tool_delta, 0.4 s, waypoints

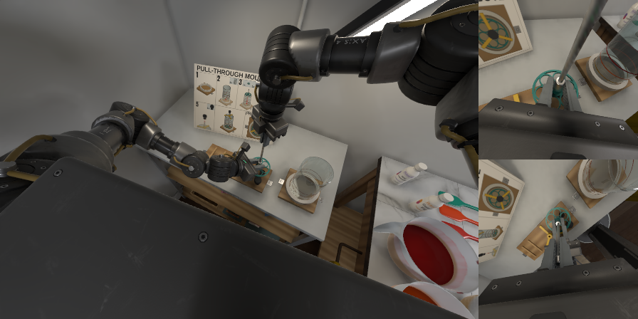R 85 468 352, -1 100 -1, 52 0 -85, 7. L 83 622 350, 71 58 40, 50 0 -87, 20. Base. Head 21 59. Camera 706, 0 86 51, 100 0 0

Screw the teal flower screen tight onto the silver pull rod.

R500500499500501594493 L500500499501500500480 B500500500 E500499
